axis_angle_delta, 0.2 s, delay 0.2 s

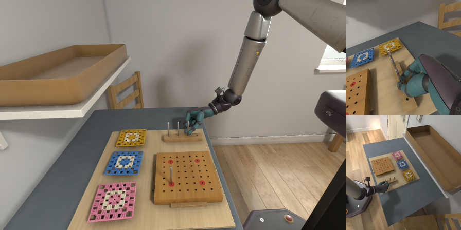R 508 -241 849, 47 61 -64, 79 -61 0, 0, tips 15 37 124, 16 53 125, 6 44 69, -10 40 61, -21 40 55. Base. Camera 591 362 1263, -3 -87 -49, -100 4 -1

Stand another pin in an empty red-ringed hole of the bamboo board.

position: 0.0 0.0 0.8; thumb: 0.1 0.8 -0.3; index: 0.1 -0.8 -0.3; middle: 0.0 0.0 -0.4; ring: 0.0 0.1 -0.3; little: 0.0 0.0 -0.3
base: 0.0 0.0 0.0
